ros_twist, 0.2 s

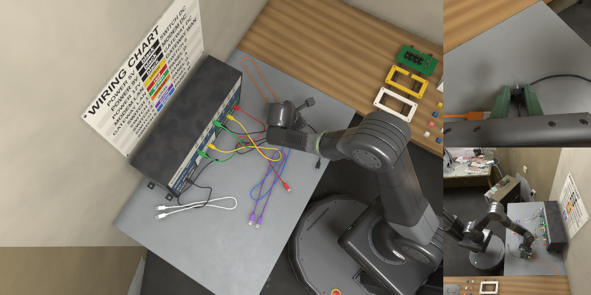R 576 -89 782, -13 -56 -82, -97 24 0, 23. Base. Camera 436 434 1878, 23 -20 -95, -68 -73 -1

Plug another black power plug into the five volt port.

twist: {linear: {x: 0.009, y: 0.034, z: 0.001}, angular: {x: -0.01, y: 0.01, z: 0.00}}
gripper: {position: 0.023}
cmd_vel: {linear: {x: 0.000, y: 0.000}, angular: {z: 0.00}}
